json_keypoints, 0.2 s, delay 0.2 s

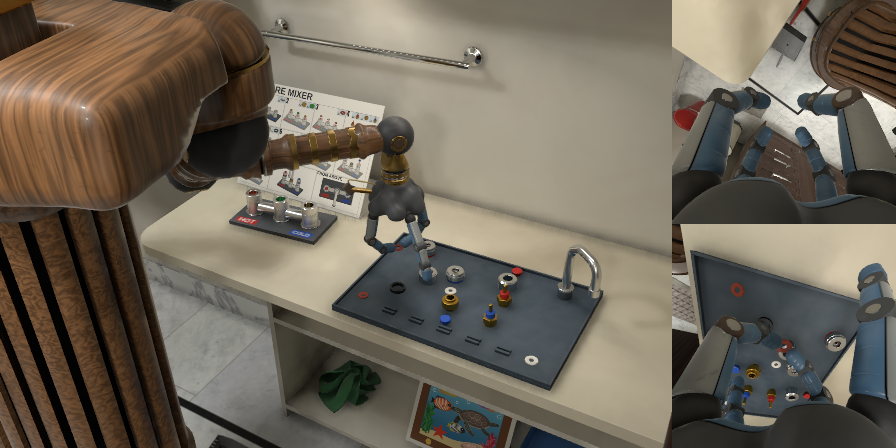R 615 -291 93, 0 -1 -100, 77 -63 0, 15, tips 0 -17 162, 125 0 173, 0 17 163, -121 0 174. L 436 300 276, 0 0 -100, -26 -96 0, 60, tips 0 40 179, 39 0 179, 0 -40 179, -40 0 179. Base. Camera -692 -786 1067, 75 37 -54, 40 -91 -6
{"right": {"points": [615.0, -289.9, 212.5, 601.7, -279.6, 92.4, 628.4, -301.5, 92.6], "thumb": [0.0, -17.0, 162.4], "index": [125.3, 0.2, 173.0], "middle": [0.1, 17.1, 162.7], "ring": [-121.3, 0.5, 174.4]}, "left": {"points": [436.1, 299.5, 395.5, 425.8, 261.1, 275.4, 447.0, 338.4, 275.7], "thumb": [0.0, 39.8, 178.8], "index": [39.4, 0.0, 178.7], "middle": [0.0, -39.8, 178.8], "ring": [-39.6, 0.0, 178.6]}, "base": [0.0, 0.0, 0.000]}

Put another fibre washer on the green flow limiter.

{"right": {"points": [650.1, -196.3, 214.3, 641.6, -190.9, 94.3, 659.0, -200.9, 94.3], "thumb": [0.0, -14.6, 160.8], "index": [125.2, 0.2, 173.1], "middle": [-0.1, 12.6, 160.0], "ring": [-121.2, 0.4, 174.4]}, "left": {"points": [436.2, 299.4, 395.5, 425.9, 261.1, 275.4, 447.0, 338.1, 275.6], "index": [39.7, 0.0, 178.8], "middle": [0.0, -39.9, 178.5], "ring": [-39.9, 0.0, 178.8]}, "base": [0.1, 0.2, 0.000]}
